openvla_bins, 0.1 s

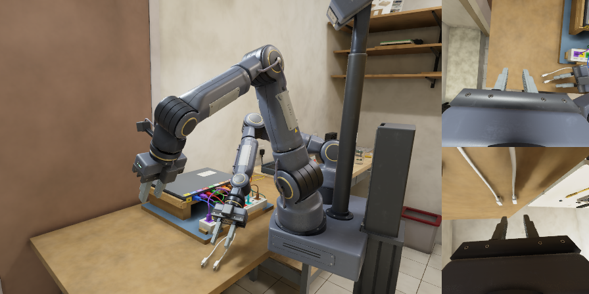R -2 297 874, -33 72 -61, 92 10 -38, 35. L -171 115 683, -36 79 50, 68 -14 72, 31. Base. Camera 543, 2 -98 -21

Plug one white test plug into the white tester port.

128 132 127 128 128 127 57 128 128 128 128 128 128 71 128 128 128
